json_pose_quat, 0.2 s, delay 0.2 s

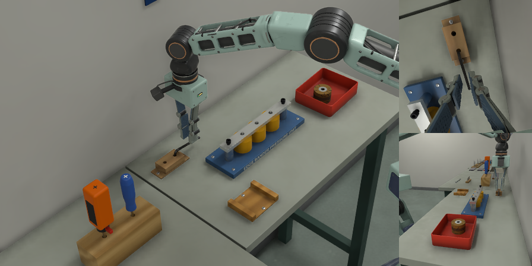R 517 470 64, 1 0 -100, 94 34 1, 17. Base. Camera -704 1002 1199, 69 -32 -65, -45 -89 -4
{"arm": {"position": [0.517, 0.470, 0.064], "rotation": [0.003, 0.576, 0.817, 0.002], "gripper": 0.017}, "base": [0.000, 0.000, 0.000]}

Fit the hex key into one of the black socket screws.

{"arm": {"position": [0.516, 0.471, 0.048], "rotation": [-0.001, 0.576, 0.817, 0.000]}}
